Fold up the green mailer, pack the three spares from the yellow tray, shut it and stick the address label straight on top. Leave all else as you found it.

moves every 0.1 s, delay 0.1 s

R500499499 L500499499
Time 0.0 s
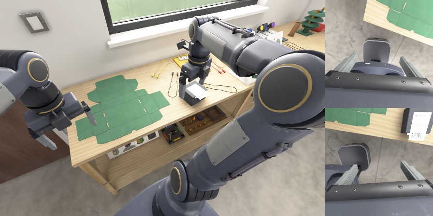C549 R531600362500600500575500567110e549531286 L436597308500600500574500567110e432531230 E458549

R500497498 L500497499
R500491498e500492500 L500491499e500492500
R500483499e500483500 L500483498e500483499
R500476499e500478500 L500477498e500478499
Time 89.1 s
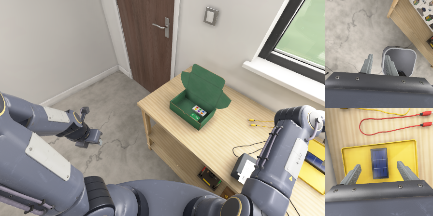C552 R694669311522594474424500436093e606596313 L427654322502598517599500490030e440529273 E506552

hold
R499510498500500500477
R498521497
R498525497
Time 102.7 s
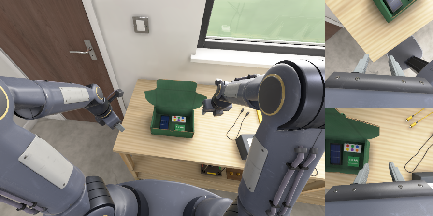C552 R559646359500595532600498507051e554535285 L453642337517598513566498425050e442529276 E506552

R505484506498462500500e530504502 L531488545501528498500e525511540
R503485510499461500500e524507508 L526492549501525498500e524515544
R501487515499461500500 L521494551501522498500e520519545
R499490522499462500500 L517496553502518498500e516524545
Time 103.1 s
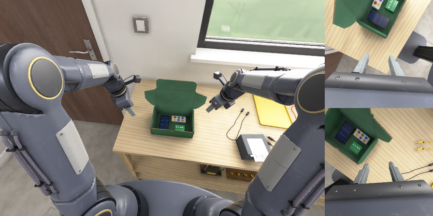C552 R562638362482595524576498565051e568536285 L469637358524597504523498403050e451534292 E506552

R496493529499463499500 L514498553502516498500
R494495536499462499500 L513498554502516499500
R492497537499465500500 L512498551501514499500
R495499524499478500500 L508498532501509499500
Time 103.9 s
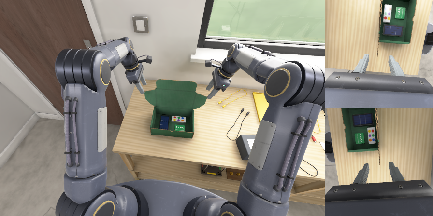C552 R559635380472596503511500599051e571551305 L478636389528596496489499401050e458551317 E506552

hold
R500500500 L500499500
R499500500 L500499500
hold
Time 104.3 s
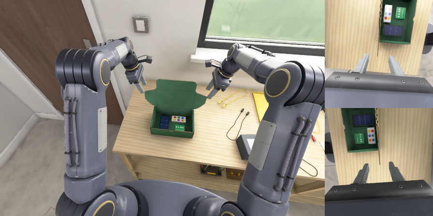C552 R559635380472596503511500599051e571551305 L478636389528596497489500401050e458551317 E506552

hold
hold
R495516500500500500460 L504516498500500500460
R491532501500500500460 L509532498500500500460
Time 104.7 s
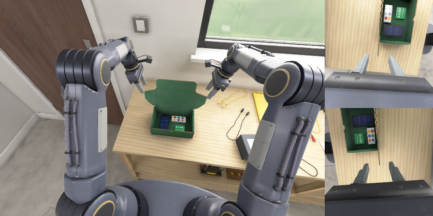C552 R559636381472596503511500599051e571551305 L478636390528596497489500401050e458551318 E506552

R491534501500500500460 L509534498500500500460
R494523500 L507524498500500500460e508509508
R497510498500500500460 L503511498501500500467
R499502498500500500466
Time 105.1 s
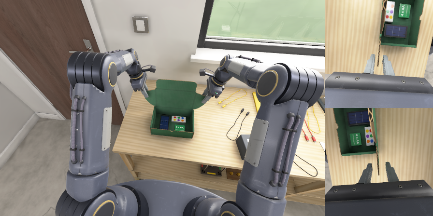C552 R556648381472596503511500599027e570555309 L481649389527596496489500401012e461555321 E506552

R499499498501503500500 L499499498500497500500
R499499497501507500500 L500499497500492500500
R499499494500515500500 L500499493500484500500
R498499490500524500500 L501498490500476500500
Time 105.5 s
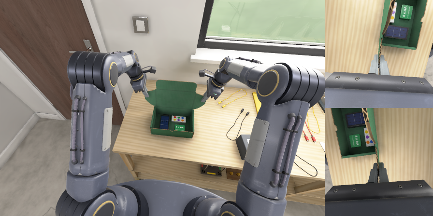C552 R555649380472596505518500598003e570555309 L481649388528596499497500400003e461555320 E506552

R496499488500531499500e485483486 L502498487500469500500
R494499488500534499500e480483486 L503498487500466500500
R492499488499536500500e477485486 L505498487500465500500
R490499488499538500500 L507499487500463500500
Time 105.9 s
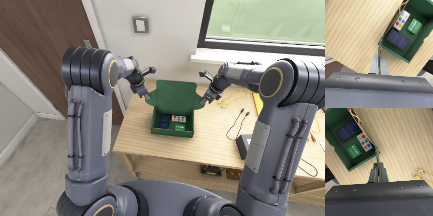C552 R553648376478596517560500580002e565548303 L482649384525596512541500409002e464548313 E506552

R489499490499538499500 L509499488500462500500e532493480
R488499492499537499500 L510499490499463500500
R487500494499537500500 L511499491499462500500
R487499495500537500500 L511499493500463500500
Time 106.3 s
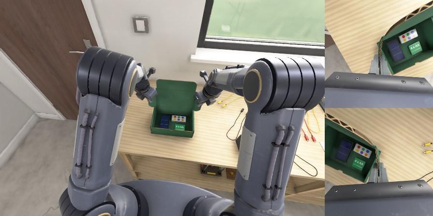C552 R549648373490596526593500536002e552542297 L486649379516596523583500444002e477544305 E506552

R487499497500536500500 L512499494500464500500
R489499499500532500500 L510499496500468500500
R494499500500520500500 L506499498500480500500
R498499499
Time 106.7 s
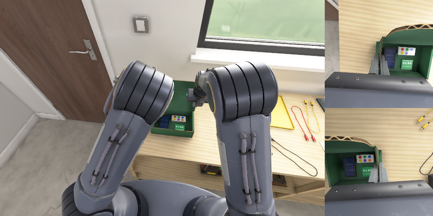C552 R543648372503596527599500489002e534543294 L491649377503596527599500490003e493547297 E506552

hold
hold
R501500499500501500540 L499500499500499500540
R501500499500501500540 L499500499500499500540
R501499499500500500540 L498499499500499500540
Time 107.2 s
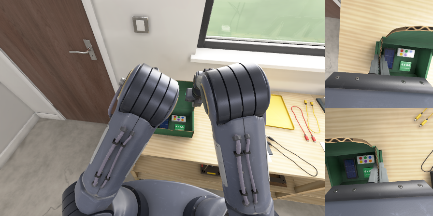C552 R543648372504596527599500486002e532544294 L492649377502596527600500492004e496548296 E506552

R500499499500500500540 L500499498500500500535
R499499499500500500540
R499499499500500500531
hold
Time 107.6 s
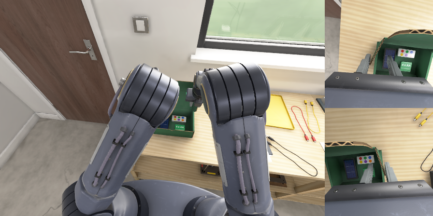C552 R543648372504596527599500486037e532544294 L491649377502596528600500493046e496548296 E506552

hold
R503493497500492500500 L496493498500508500500e492495501
R509481494500477500500e529486491 L489481497500523500500e472483500
R515472493501467500500e545482488 L484472497500533500500
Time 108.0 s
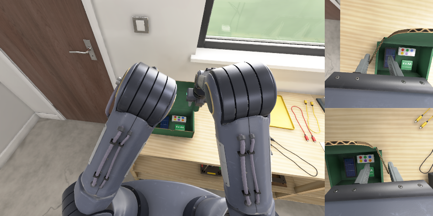C552 R544646371502596527600500494046e533543293 L490647377504596527599500484046e495547296 E506552

R518472494501463501500e551485488 L480472499501537499500
R523480499505465503500 L476480504504535496500
R531489505511467507500 L470489512509533490500
R535496508515469511500 L468496516512531486500
